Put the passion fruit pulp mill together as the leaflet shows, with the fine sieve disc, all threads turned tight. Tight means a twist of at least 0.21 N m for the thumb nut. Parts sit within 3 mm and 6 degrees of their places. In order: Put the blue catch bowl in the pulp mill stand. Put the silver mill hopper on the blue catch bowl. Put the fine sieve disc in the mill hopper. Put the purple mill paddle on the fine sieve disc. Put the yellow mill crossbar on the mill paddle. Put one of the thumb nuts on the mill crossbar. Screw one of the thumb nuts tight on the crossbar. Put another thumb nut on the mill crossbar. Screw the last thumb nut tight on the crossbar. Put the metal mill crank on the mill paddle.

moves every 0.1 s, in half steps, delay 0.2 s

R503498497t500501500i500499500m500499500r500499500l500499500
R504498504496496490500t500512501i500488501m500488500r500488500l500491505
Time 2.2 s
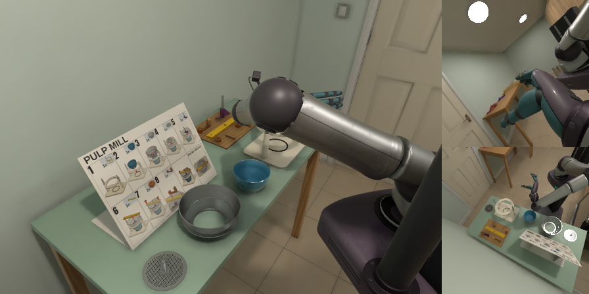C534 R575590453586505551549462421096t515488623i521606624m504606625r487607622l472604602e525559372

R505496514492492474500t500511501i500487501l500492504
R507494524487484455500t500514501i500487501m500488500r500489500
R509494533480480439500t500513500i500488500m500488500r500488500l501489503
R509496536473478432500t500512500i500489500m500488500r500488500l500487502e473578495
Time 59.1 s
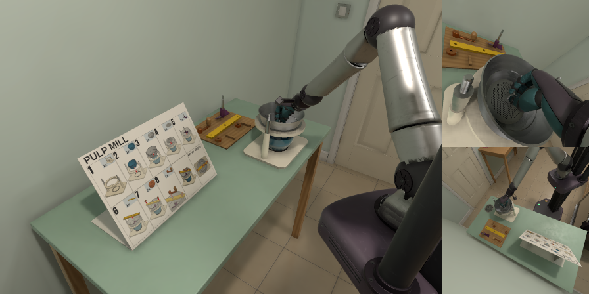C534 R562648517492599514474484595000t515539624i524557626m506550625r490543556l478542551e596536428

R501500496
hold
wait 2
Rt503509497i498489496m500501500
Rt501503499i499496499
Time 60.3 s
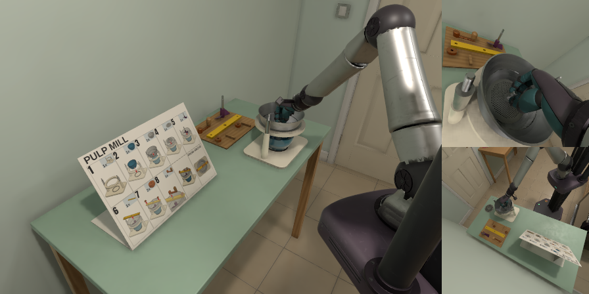C534 R562649516492599514474484595011t515534624i524563626m506557625r490543557l478541552e596536428

Rm501502501r500499504l500499503
Rr500500504l500500503
Rt500500501i500499501r500500502l500500502
Rr500500502
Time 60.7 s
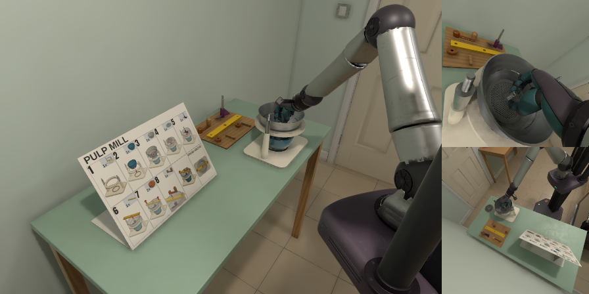C534 R562649516492599514474484595020t515530624i523565625m507565625r490541563l478540557e596536428

Rr500500502
Rr500500502l501500501
Rr500499501
R501488499r500499501
R501468499
R501448499
R501436499
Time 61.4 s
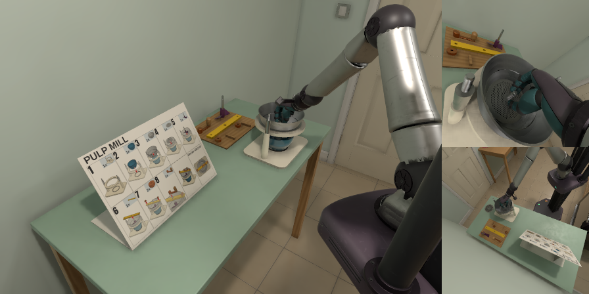C534 R562648516492599514474484595020t515530625i523564626m507565625r490540566l479540559e596536427

R503434497
R501436499
R501442499
R501450499
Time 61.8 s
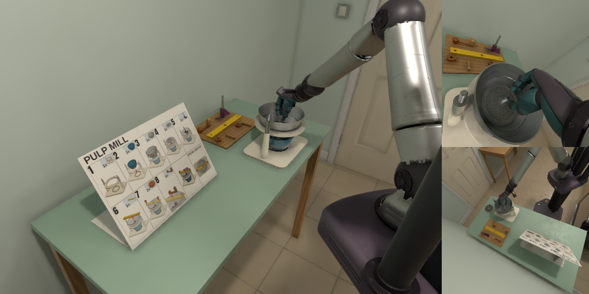C534 R562638516492599514474484595020t515530625i523564626m507565625r490540566l479540559e597532423

R501462499
R501476499
R501486499
hold
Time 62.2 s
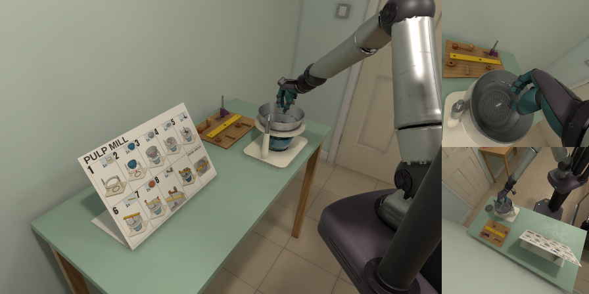C534 R562630516492599514474484595020t515530625i523564626m507565625r490540566l479540559e598527418

hold
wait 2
Rt500495500i500506501m500502500r500500501
Rt500483502i500519502m500513502r500498512l501498505
Rt500469501i499531501m499522503r498512541l501500526
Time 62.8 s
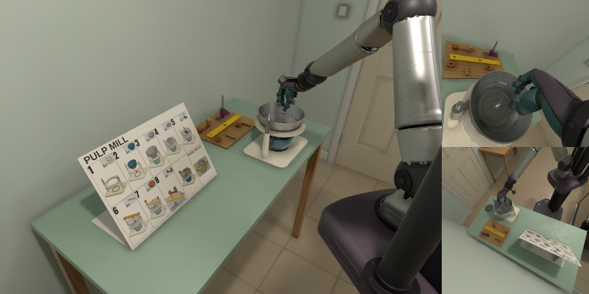C534 R562629516492599514474484595020t515530625i523565626m507565625r490540566l479540559e598527418

Rt501468499i497531498m498534500r496539553l497523546
Rt500474496m498525499r497565540l490556540
Ri499511497m498518498r500548517l492558518
Rt500493498m499509498r501526501l496542497
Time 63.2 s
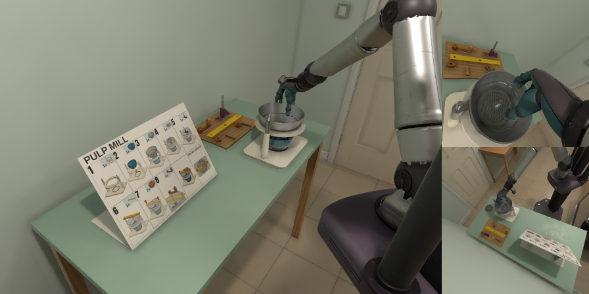C534 R562629516492599514474484595083t515498626i522598627m505593628r487562616l478548598e598527418

Ri500503499r501512498l501516494
Rl501506497
R510492504500504503500t500506501i500495501m500495500r500499498l501500500
R529476519497510511500r500497499
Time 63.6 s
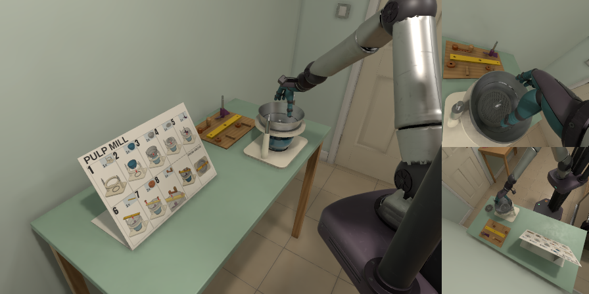C534 R562629516492599514474484595096t515488623i521606624m504606625r488604623l472601604e598527418

R556458535493518521500t500505501m500499500r500496499
R584444544490528532500t500501501i500502499m500498500r500499500
R606442532489536541500i500505498
R617454495491538545500
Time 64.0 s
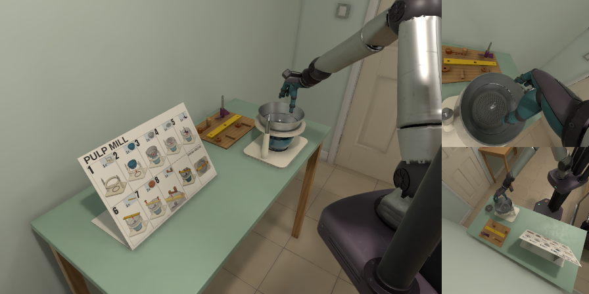C534 R569624521484598512484485598091t515493624i521597627m504603625r488601621l472601604e606527418

R618480453494540548500
R607516421498540549500
R581552411501542550500
R545588417505540548500
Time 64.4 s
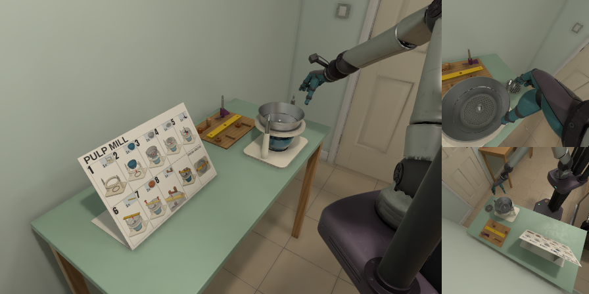C534 R586619519464592513507489599091t515493625i521597627m504601625r488601621l472601604e620526414

R513614429506538547500e645600515
R490628440509536544500e637636538
R478632446511536543500
R475632446511534540500
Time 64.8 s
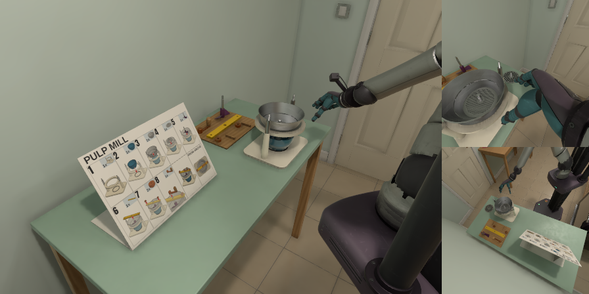C534 R592636505442577528535492593091t515493625i521598627m504600625r488601622l472601604e651540412

R470626454511534540500
R457612478511530537500
R448592503511528531500
R449564522510520521500
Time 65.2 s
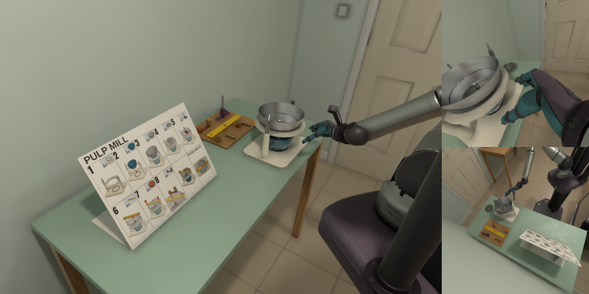C534 R587656499434560545554497584091t515493625i521598627m504600625r488601622l472601604e666572420

R460538525507514513500
R474518519504508507500
R486508511
hold
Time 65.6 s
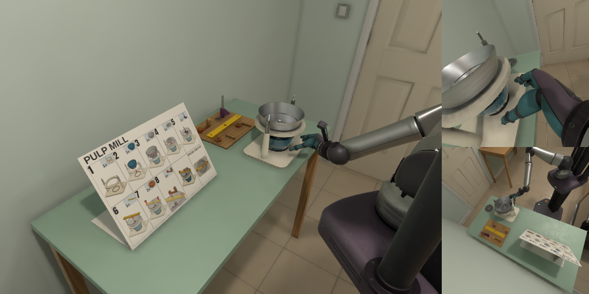C534 R580664503433551553562500578091t515493625i521598627m504600625r488601622l472601604e664588426

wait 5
R499498499
hold
hold
R490500510e493510507
R481502521
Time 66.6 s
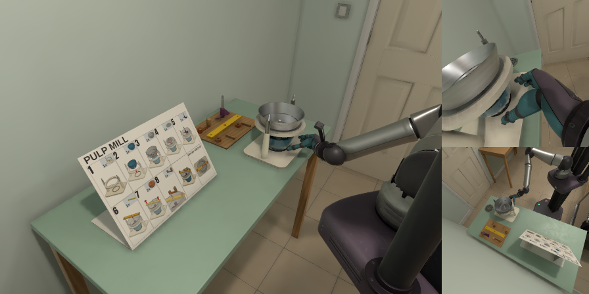C534 R578665504433550554563500578091t515493625i521598627m504600625r488601622l472601604e663590428

R474504528
R473504526
R478500521
R483498517
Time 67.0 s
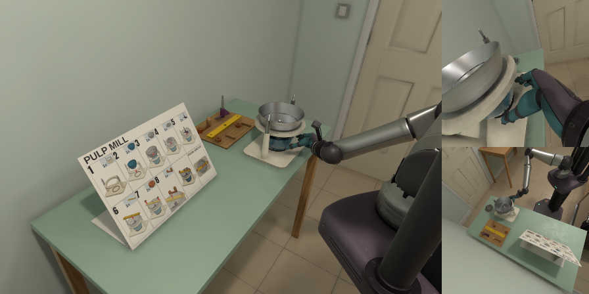C534 R575666507433550554563500578091t515493625i521598627m504600625r488601622l473601604e660592431

R488498511
hold
R496498501t500499500i500502499
R499498499t500504501i500504499m500499500r500496500l500497502
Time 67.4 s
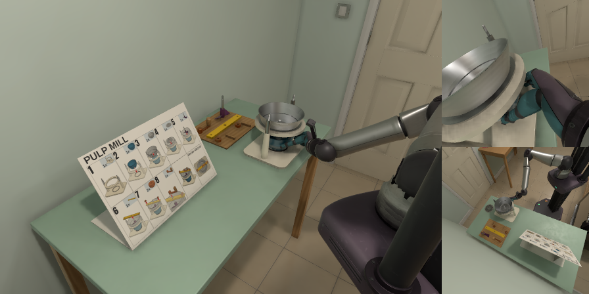C534 R573666510433550554563500578091t515493625i521598627m504600625r488601622l473601604e658592433

R507498490t500508501i500502499m500498500
R516500482
R519500482t500506501m500498500l500499501
Rt500494499m500501500r500504500l499504498
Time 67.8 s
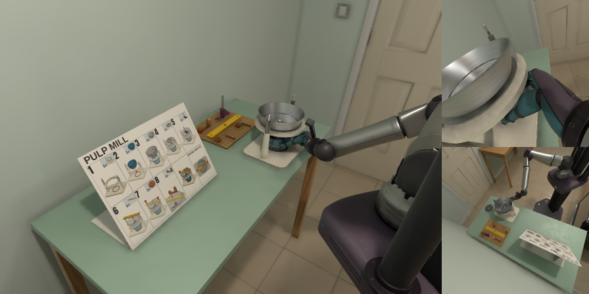C534 R573666510433550554563500578087t515497625i521599626m504599625r488597621l473597606e658592432

Rt500493499i500501500m500502500
hold
hold
hold
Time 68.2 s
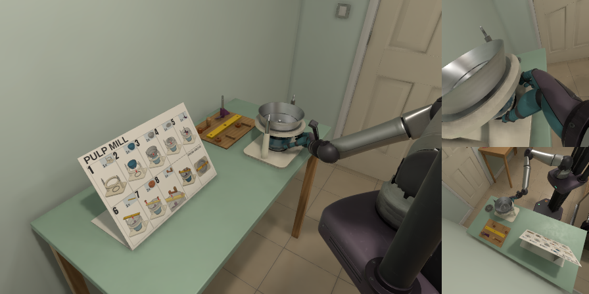C534 R575666508433550555563500578090t515495625i521600626m504599625r488600622l472600605e659592431

R522492476
R542482454
R559464432
R559444423e559450432
R547416424
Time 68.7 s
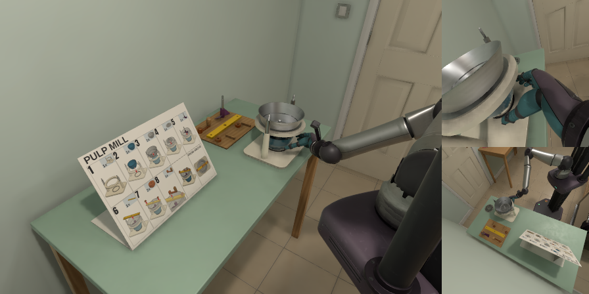C534 R577665505433550555563500578092t515493625i521601626m504600625r488601622l472601604e662590429

R530394430
R514376434
R508372436
R507370438e500370417
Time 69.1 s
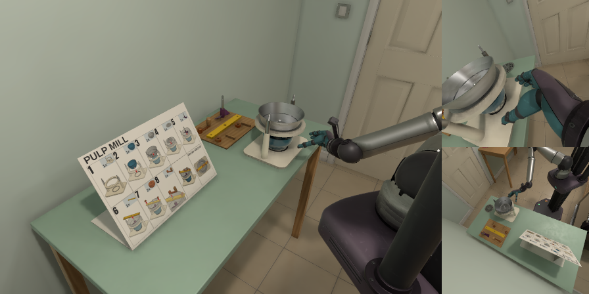C534 R586650492433550555563500578092t515493625i521601626m504600625r488601622l472601604e671573415

R507370438
R508370436
R508372436
R507378438
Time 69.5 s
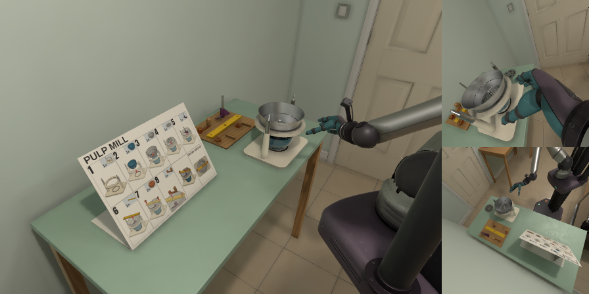C534 R588629482433550555563500577092t515493625i521601626m504600625r488601622l472601604e670550399

R504388443e446390355
R504408455e450418370
R503432466e458446396
R502456479e470468432
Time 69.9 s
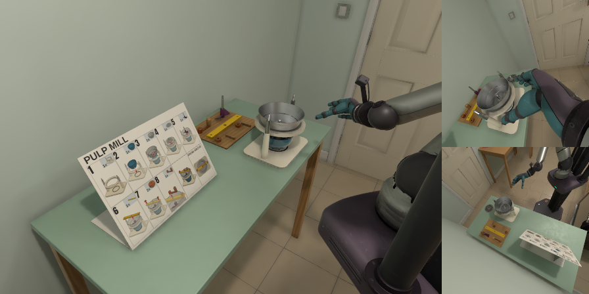C534 R589608472433550555563500577092t515493625i521601626m504600625r488601622l472601604e661530375

R502476487e484484460
R500488494
hold
hold
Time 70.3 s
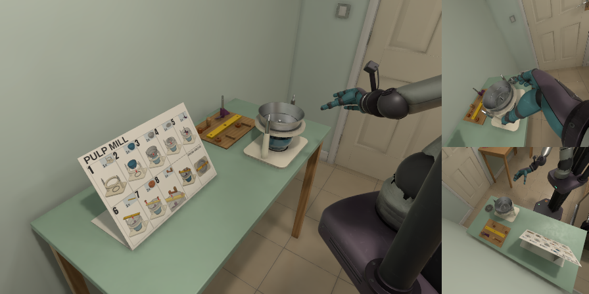C534 R589601468433550554563500578092t515493625i521601626m504600625r488601622l472601604e656525366

hold
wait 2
B504495505
B511487513
B519477524
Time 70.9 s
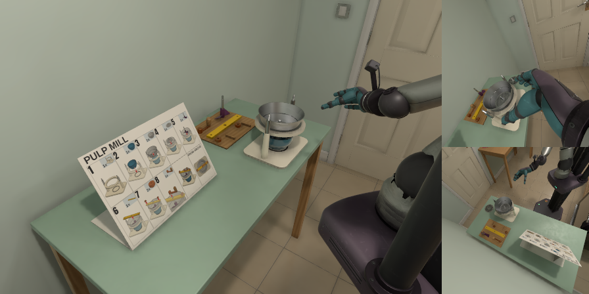C534 R589601468433550554563500578092t515493625i521601626m504600625r488601622l472601604e656525366

B527468533
B533460541
B539455548
B543451552
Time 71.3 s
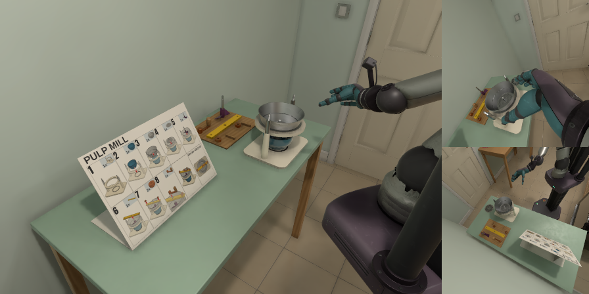C534 R588600474430550551558500581092t515493625i521601626m504600625r488601622l472601604e661525377

B545449555
B546448556
B545449555
B542452551
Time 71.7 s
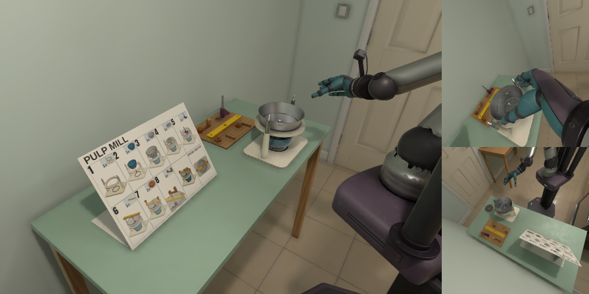C534 R584601495422550538544500590092t515493625i521601626m504600625r488601622l472601604e672525415

B537457546
B532463540
B526470532
B518479523
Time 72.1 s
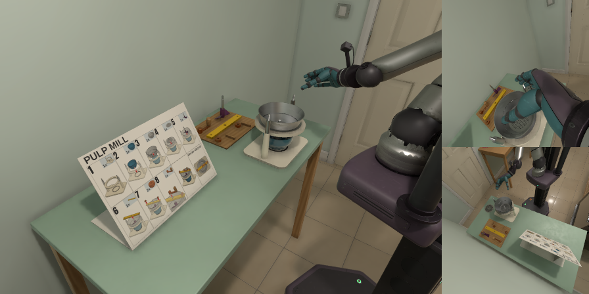C534 R578601511418550528532500595092t515493625i521601626m504600625r488601622l472601604e675525437

B509488512
hold
hold
hold
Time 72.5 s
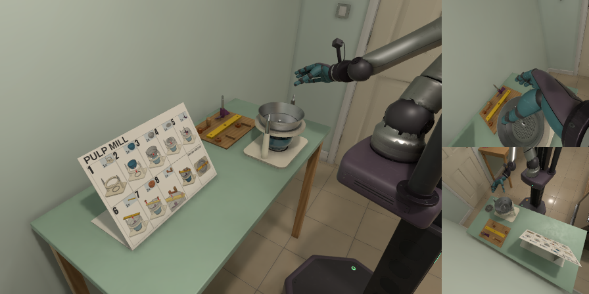C534 R573601519416550522525500597092t515493625i521601626m504600625r488601622l472601604e676525452

hold
hold
hold
hold
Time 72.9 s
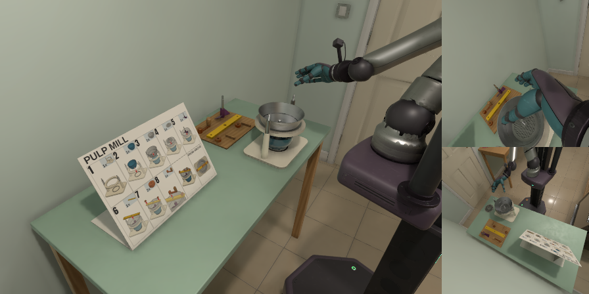C534 R573601518416550522526500597092t515493625i521601626m504600625r488601622l472601604e676525452

hold
Ri501501500r500498500
Rt500498499i501502499m501502500r499482499l501492504
Rt500496499i502504499m501504500r500452484l504466504
Rt500495499i502504499m502505500r502445459l507442485
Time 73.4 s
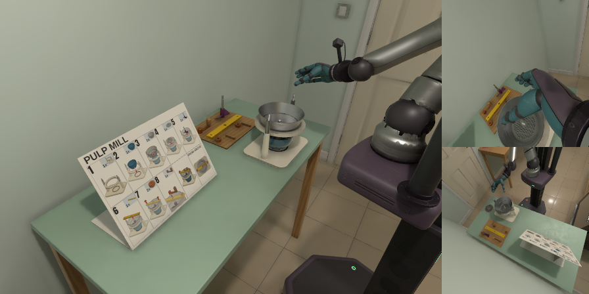C534 R573601518416550522526500597093t515493625i521602626m504600625r488599622l472601604e676525452

Rm501504500r503462448l506449459
Rl502475454
Rl501495472
Rr500500495l500501489
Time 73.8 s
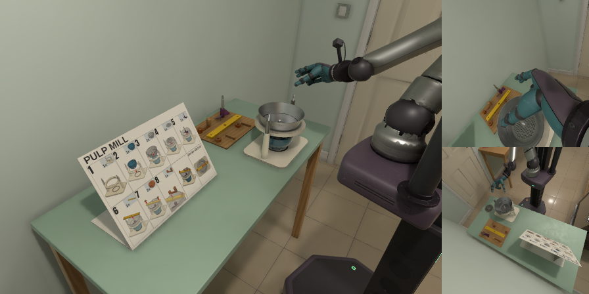C534 R573601518416550522526500597096t515488623i523605625m506606625r490540575l478538579e676525452

Rl501501496
R497498508500498497500t500513501i500491501m500492500
R491494534500494492500t500516502i500488501m500488500
R480490566499490484500t500514501i500488500m500488500
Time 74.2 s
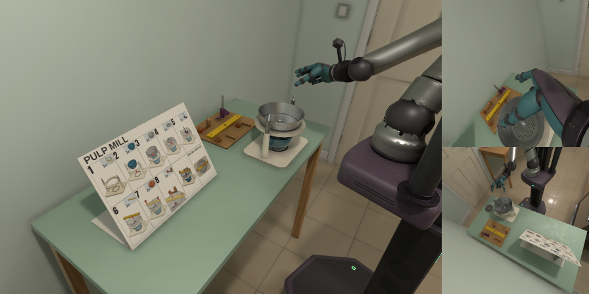C534 R573601518416550522525500597096t515491624i523603625m506604625r490540566l479539560e676525452

R471488600499486476500t500511500i500491499m500488500
R465486614498484472500t500510500i500490500m500488500
R461484612499484470500t500512500i500488500m500488500
R460484603499486473500t500511500i500488500m501488500
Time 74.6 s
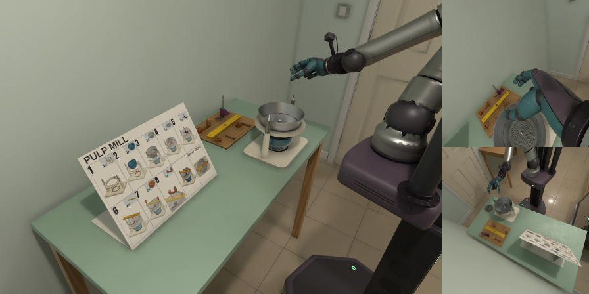C534 R570600529420558517520498598067t515507625i523589625m506590625r490540566l479539560e670522454

R459486590502488476500t500509500i500488500m501488500
R458486580506490477500t500509500i500488500m500488500
R456488573509492478500t500508500i500495500m500495500
R454490567510494479500t500503500i500495500m500494500
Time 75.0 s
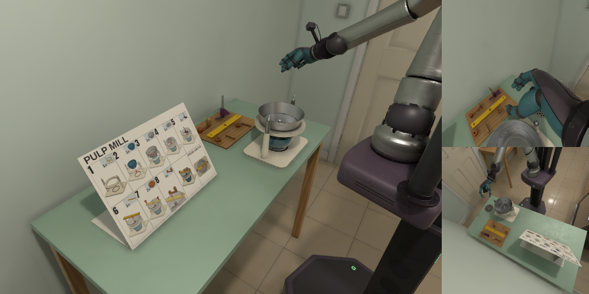C534 R563598548430571509510496599037t515521625i523572626m507573626r490540566l479539560e645515460

R447492563510496479500i500499500m500499500
R442496558512496480500t501506498i500495499m500495499r500500499l500500499
R437498558515494478500t500503499i500499499m500499499r501500500
R425504564517494475500t500507498i500497499m500496499r500500499l500500499
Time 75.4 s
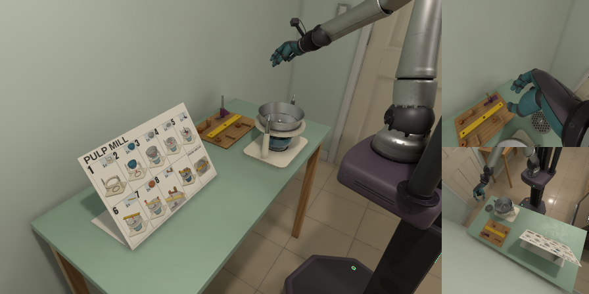C534 R555597558438578511506491599029t515524625i523568626m506568625r490540566l479539560e631514462

R411510569517492472500t501509498i500496499m500496499r500500497l500500497e358540520
R397522569516490468500t501509498l501500497e351558524
R391536563513486465500t500495502i500503501m500502501r500500502l500500501e357572530
R392552552509482463500i500504501r500500502l500500502e368584533
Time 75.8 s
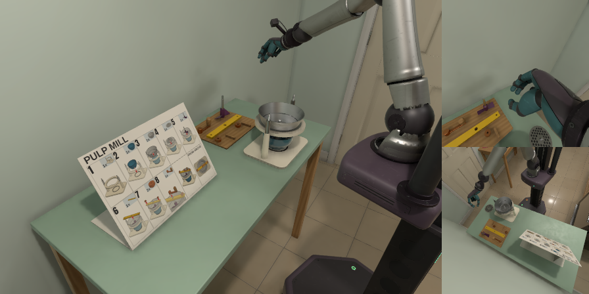C534 R542599570449585515499482598015t516533622i523563624m506564624r490540564l479539558e610518465

R392566541503478463500t499492502r500500502
R393578531502478465500r500500501l500500501
R396584525499478465500
R399588522501478466500
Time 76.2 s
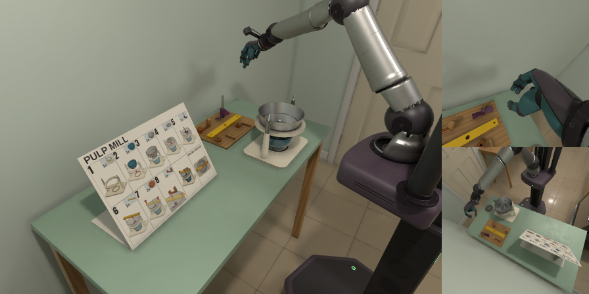C534 R524608579467593514484479596024t515527625i523566625m506566625r490540565l478539559e587531471

R405588520499478467500
R425592514500480472500
R448592509503484477500
R473580504505490485500
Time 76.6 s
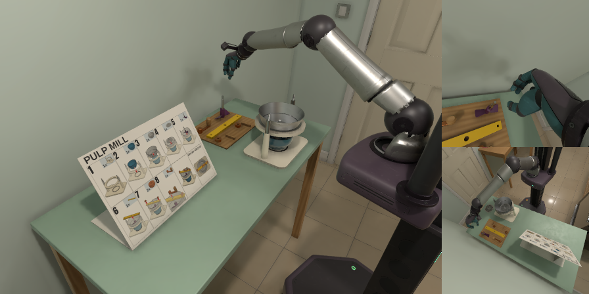C534 R508623582485598511468485593024t515527624i523567625m506566625r490540566l478539559e573550478

R490562501506492489500
R500538500
R503522500
hold
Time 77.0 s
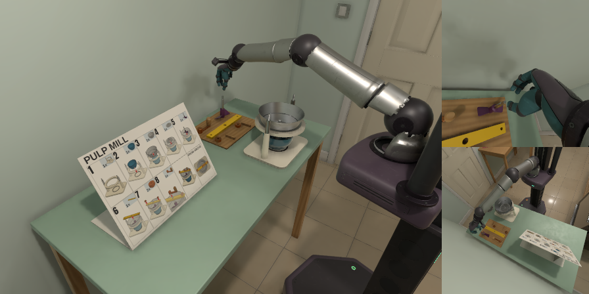C534 R503638583494599512460487591025t515527624i523567625m506566625r490540566l478539559e567566482

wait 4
R504498499
hold
hold
hold
R507522499501500499500
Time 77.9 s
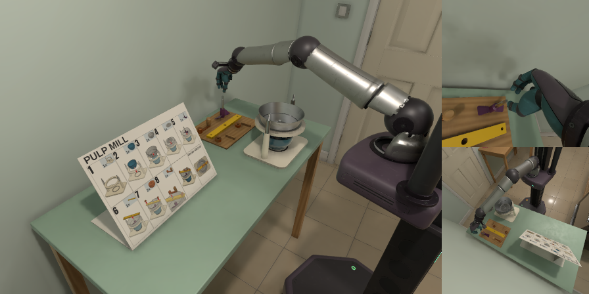C534 R503639584494599512460486590025t515527624i523567625m506566625r490540566l478539559e567566482

R509546497
R509568497
R504570499
R503560500
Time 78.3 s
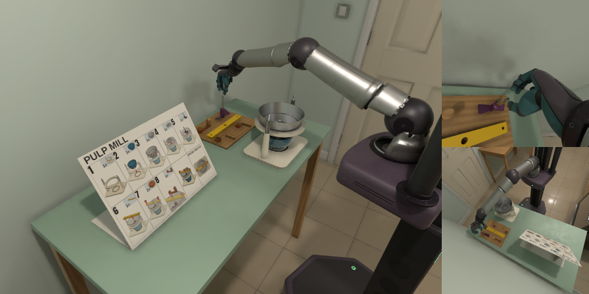C534 R504645583495599513459486590025t515527624i523567625m506566625r490540566l478539559e566569482

R503546500
R504528499
R504516499
hold
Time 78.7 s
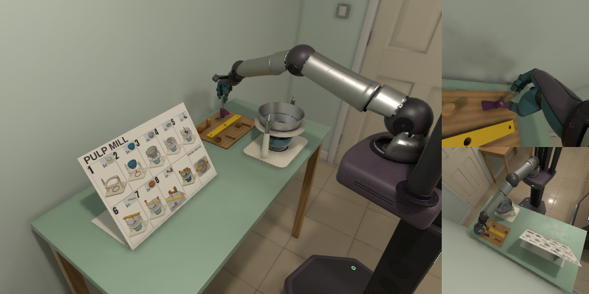C534 R504653583495599513459486590025t515527624i523567625m506566625r490540566l478539559e565573483

hold
R503500500
hold
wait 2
Rt500506500i500496500m500495500
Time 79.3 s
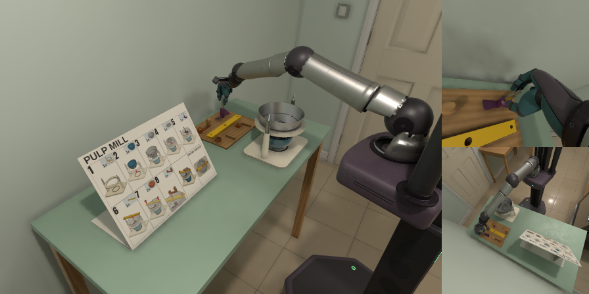C534 R504655583495599513459486590025t515527624i523567625m506566625r490540566l478539559e565574483

hold
Rm500495500
Rt500505500i500496500m500495500
Rt500504500m500495500
Rt500504500i500496500m500495500
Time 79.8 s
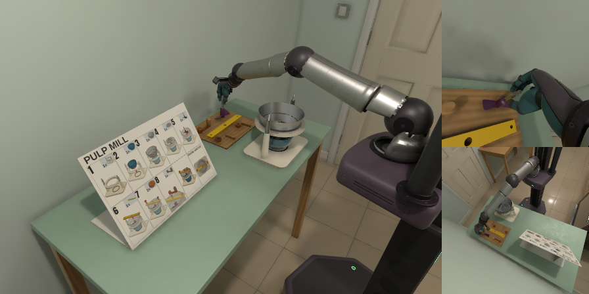C534 R504655584495599513459486590015t515532624i523563625m506562625r490540566l478539559e565574483

Rt500505500i500496500m500495500
Rt500505500i500496500m500495500
Rt500502499i501500500m500499499
Rt501509497i499497499m499496498r500500499l501500499
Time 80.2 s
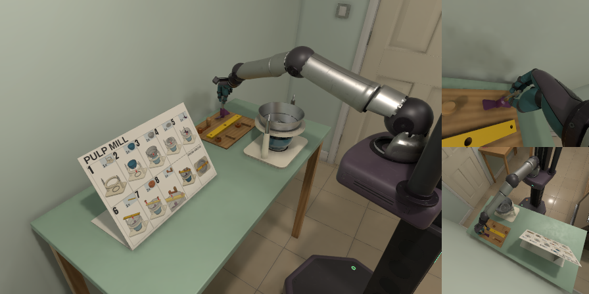C534 R504655584495599513459486590006t515536625i523559625m506556626r490540566l478539559e565574483

Rt501516493i498493497m499493495r500500497l501500497
Rt502519492i498491496m499491495
R501494499i498490496r500500497
R501482499i498487496m500496499r500500497l501500498
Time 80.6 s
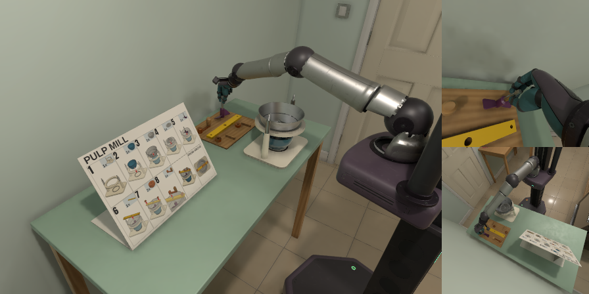C534 R504655583495599513459486590002t515539624i524559625m506553625r490540565l479539558e565574483

R501466499t501510497i498489497m500501502l501501498
R504444499i498489496r500500497l500500498
R504426499m500501500r500500497l500500498
R504426499t501513495m500499499l500500498
